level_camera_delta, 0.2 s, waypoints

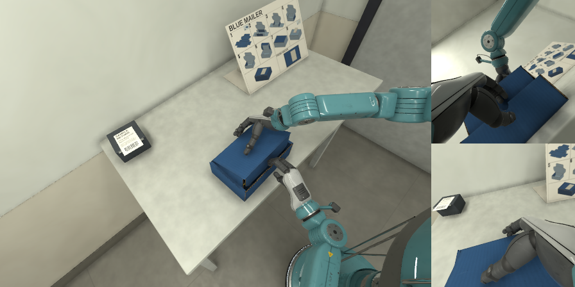R 34 570 398, -61 69 -39, -24 32 92, 95, tips 18 -7 124, 21 102 126, 4 104 125. L 131 598 307, -41 52 74, 25 85 -46, 33, tips 15 -22 124, 21 -71 125, 4 -69 125. Base. Camera 675, -8 82 57, 100 10 0

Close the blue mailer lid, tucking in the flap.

R503504496509500510501t496498499i500500500m499497500 L500500500500500500501t500501500i500500500m500497501 B500500500
